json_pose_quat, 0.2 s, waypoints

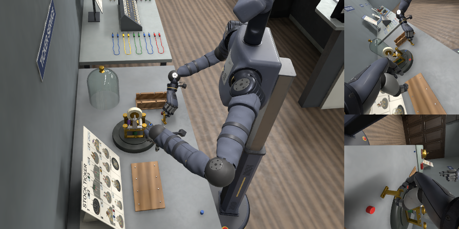R 373 -171 71, 49 30 -82, -53 85 0, 14, tips 15 26 125, 15 67 126, 7 44 74, -10 40 66, -21 40 59. L 394 214 242, 0 0 -100, -23 97 0, 15, tips 15 -25 124, 15 -68 126, 6 -43 74, -10 -40 66, -21 -39 60. Base. Camera 346 1100 1311, -1 -72 -70, -99 -7 8
{"right": {"position": [0.373, -0.171, 0.071], "rotation": [0.290, -0.265, 0.916, 0.082], "gripper": 0.014, "thumb": [0.015, 0.026, 0.125], "index": [0.015, 0.067, 0.126], "middle": [0.007, 0.044, 0.074], "ring": [-0.010, 0.040, 0.066], "little": [-0.021, 0.040, 0.059]}, "left": {"position": [0.394, 0.214, 0.242], "rotation": [0.002, -0.116, 0.993, 0.001], "gripper": 0.015, "thumb": [0.015, -0.025, 0.124], "index": [0.015, -0.068, 0.126], "middle": [0.006, -0.043, 0.074], "ring": [-0.010, -0.040, 0.066], "little": [-0.021, -0.039, 0.060]}, "base": [0.000, 0.000, 0.000]}

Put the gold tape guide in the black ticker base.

{"right": {"rotation": [0.288, -0.265, 0.916, 0.085], "gripper": 0.013, "thumb": [0.015, 0.028, 0.124], "index": [0.015, 0.065, 0.125], "middle": [0.006, 0.043, 0.073], "ring": [-0.010, 0.041, 0.065], "little": [-0.022, 0.040, 0.059]}, "left": {"position": [0.394, 0.214, 0.243], "rotation": [0.003, -0.113, 0.994, 0.002], "gripper": 0.014, "thumb": [0.015, -0.026, 0.124], "middle": [0.006, -0.044, 0.074], "ring": [-0.010, -0.041, 0.065], "little": [-0.022, -0.039, 0.059]}, "base": [0.000, 0.000, -0.001]}
